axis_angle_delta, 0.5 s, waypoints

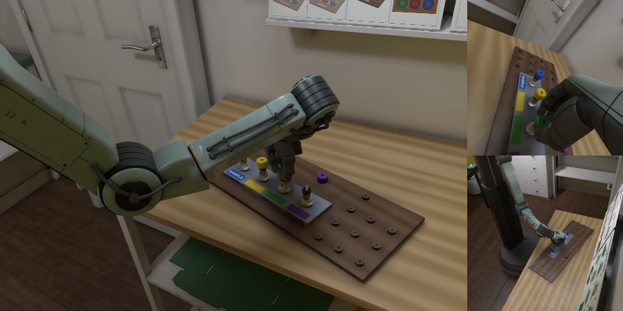R 628 -40 892, -1 0 -100, 34 94 0, 19, tips 19 36 148, 31 75 150, 8 75 150, -13 48 75. Base. Camera 142 -632 1473, 43 70 -57, 80 -58 -12

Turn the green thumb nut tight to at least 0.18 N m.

position: 0.0 0.0 0.0; rotation: 0.00 -0.01 -1.00 46.1; gripper: 0.4; thumb: 0.2 1.8 -0.5; index: -0.2 -0.8 -0.3; middle: 0.0 -0.9 -0.3; ring: 0.0 0.1 -0.6
base: 0.0 0.0 0.0
